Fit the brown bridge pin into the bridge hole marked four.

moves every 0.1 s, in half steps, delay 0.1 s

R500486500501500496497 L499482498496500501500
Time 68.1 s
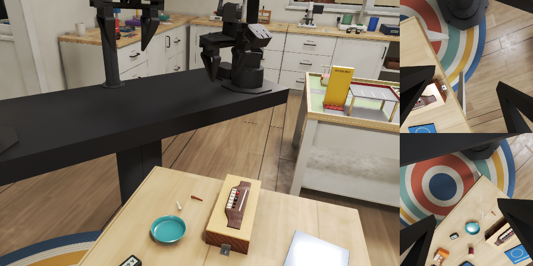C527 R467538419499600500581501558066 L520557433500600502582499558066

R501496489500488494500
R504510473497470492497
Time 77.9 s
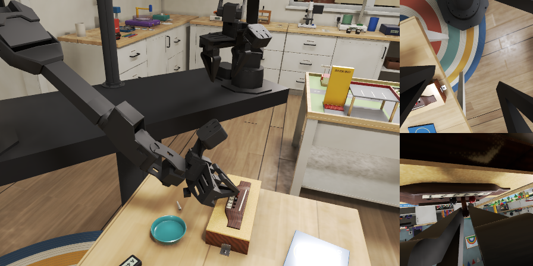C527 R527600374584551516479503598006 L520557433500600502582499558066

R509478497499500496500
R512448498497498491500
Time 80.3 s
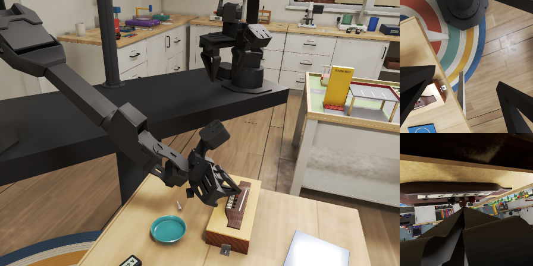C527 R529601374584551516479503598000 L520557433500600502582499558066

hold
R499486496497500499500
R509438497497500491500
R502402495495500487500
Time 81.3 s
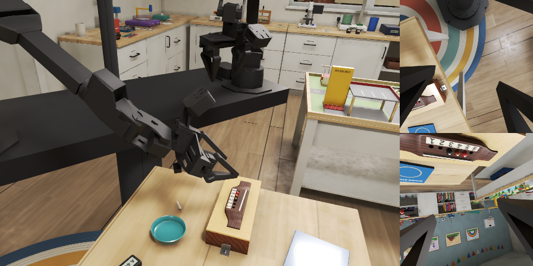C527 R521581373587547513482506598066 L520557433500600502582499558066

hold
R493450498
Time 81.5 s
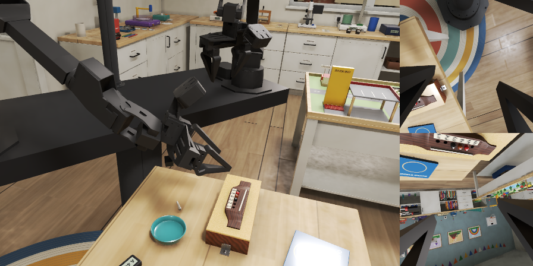C527 R518578371588547512484506599066 L520557433500600502582499558066

hold
hold
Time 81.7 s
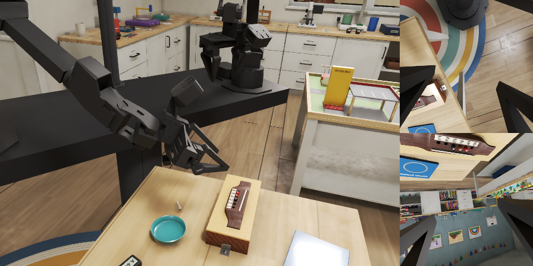C527 R517578371588547512484505599066 L520557433500600502582499558066

hold
hold
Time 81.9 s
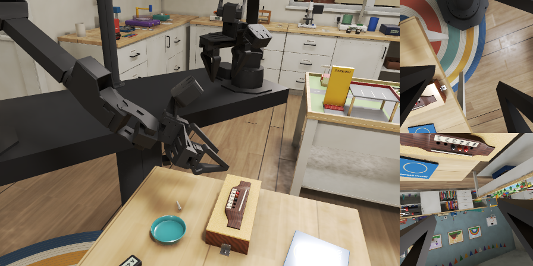C527 R517578371588547512484505599066 L520557433500600502582499558066

hold
hold
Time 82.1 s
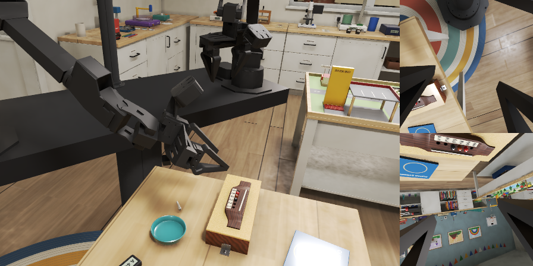C527 R517578371588547512484505599066 L520557433500600502582499558066

hold
hold
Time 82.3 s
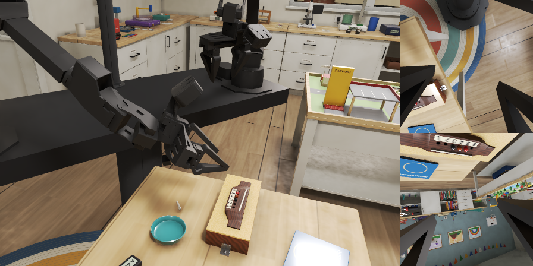C527 R517578371588547512484505599066 L520557433500600502582499558066

hold
hold
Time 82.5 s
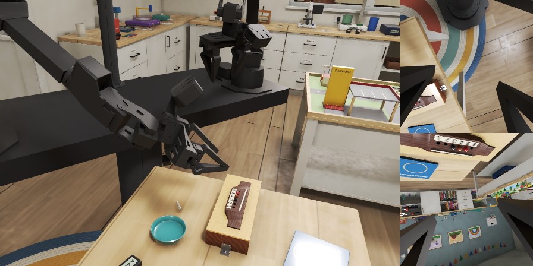C527 R517578371588547512484505599066 L520557433500600502582499558066

done
